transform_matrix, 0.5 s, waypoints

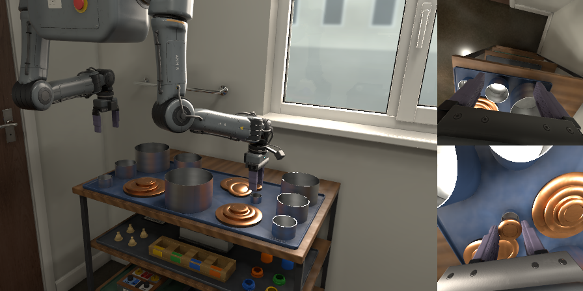R 330 -403 71, -1 -1 -100, -100 3 1, 44. L 310 275 189, 0 0 -100, 100 0 0, 94. Base. Camera -792 -811 576, 85 43 -29, 46 -89 3
right matrix: -0.030 -0.999 -0.010 0.330 -1.000 0.031 -0.007 -0.403 0.007 0.009 -1.000 0.071; gripper: 0.044
left matrix: -0.001 1.000 -0.002 0.310 1.000 0.001 0.000 0.275 0.000 -0.002 -1.000 0.189; gripper: 0.094
base: 0.000 0.000 0.000

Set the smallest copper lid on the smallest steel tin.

right matrix: 0.001 -1.000 -0.003 0.326 -1.000 -0.001 0.001 -0.407 -0.001 0.003 -1.000 0.071; gripper: 0.038
left matrix: 0.000 1.000 -0.002 0.311 1.000 0.000 0.001 0.275 0.001 -0.002 -1.000 0.189
